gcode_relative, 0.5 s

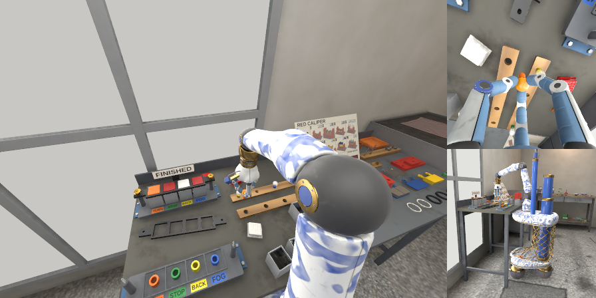R 461 29 955, 0 0 -100, 100 2 0, 18, tips 0 -15 146, 15 9 146, -15 9 146. Base. Head -4 34. Camera 28 146 1464, 83 -5 -56, -6 -100 0

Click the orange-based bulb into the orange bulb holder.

G91 G1 X-76.7 Y89.6 Z13.7 A-0.1 B-0.3 C0.6 S2.8
